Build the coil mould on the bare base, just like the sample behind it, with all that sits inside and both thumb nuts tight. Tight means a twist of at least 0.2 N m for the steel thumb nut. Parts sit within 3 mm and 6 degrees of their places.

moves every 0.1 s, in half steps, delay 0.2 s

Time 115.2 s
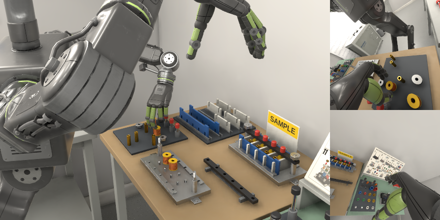C525 R521556420499600500599501511096t515488623i521606624m504606625r487607622l472604602e472546356 L482662559500600501539499592041t515481624i524425626m506425625r490460566l479461559e426594596

hold
hold
L498496496
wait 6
L500506500
L499514502502498501500
L497518501e507498500
L498520499
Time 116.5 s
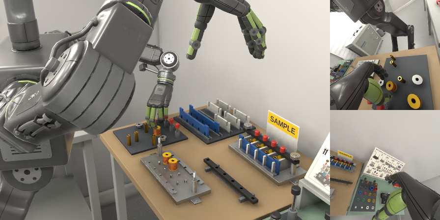C525 R521556420499600500599501511096t515488623i521606624m504606625r487607622l472604602e472546356 L482662559500600501539499592041t515481624i524425626m506425625r490460566l479461559e426594596

L500514500
L498508499
hold
L497500498
Lt500495500i500506500m500505500
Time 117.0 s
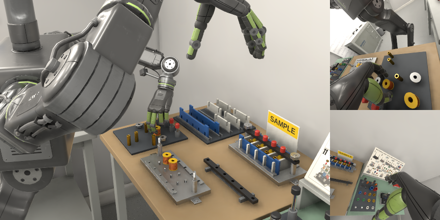C525 R521556420499600500599501511096t515488623i521606624m504606625r487607622l472604602e472546356 L482667559500600502539499592041t515481624i524425626m506425625r490460566l479461559e427595595

hold
L499498497i499506500m500505500
Lt500496500i499507500m500505500
Li500506500m500505500
L498498499t500496500i500507500m500505500
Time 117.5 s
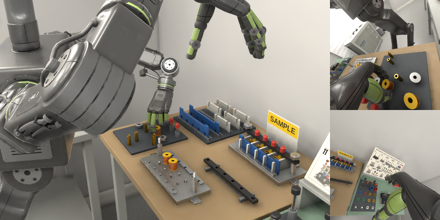C525 R521556420499600500599501511096t515488623i521606624m504606625r487607622l472604602e472546356 L482667559500600502539499592031t515477624i524431626m506430625r490460566l479461559e427595595

Lt500496500i500507499m500505500
Lt500496500i500507499m500505500
Lt500498499i500502499m500501499
Lt501493498i499503499m500502499r500500499l500499499
Lt501491498r500500497l501500497
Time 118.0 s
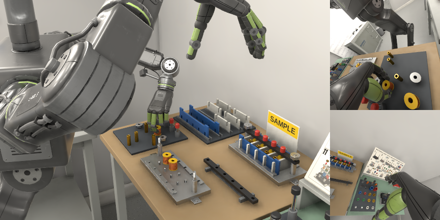C525 R521556420499600500599501511096t515488623i521606624m504606625r487607622l472604602e472546356 L482667559500600502539499592020t515474625i524439626m506437626r490460566l479461559e427595595

Li499504499m500503499l501500497
Lr500500497l501500497
Lt500493499i499505499r499500497l500500498
Ll500499498
Lr500500497l500499498
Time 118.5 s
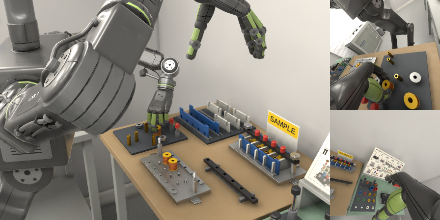C525 R521556420499600500599501511096t515488623i521606624m504606625r487607622l472604602e472546356 L482667559500600502539499592020t515472624i524439626m506437625r491460563l479461556e427595595

hold
L498494499
L498474499t501493498r500499498l500499499
L498450499
L498430496
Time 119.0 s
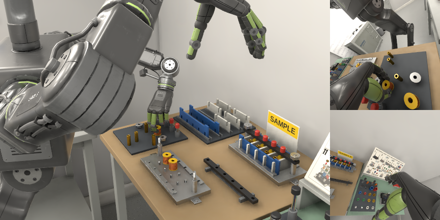C525 R521556420499600500599501511096t515488623i521606624m504606625r487607622l472604602e472546356 L482667559500600502539499592020t515473625i524439626m506437625r490460559l479460553e427595595

L500422488r499499499
L508432463
L516450433
L521470413
L525484403
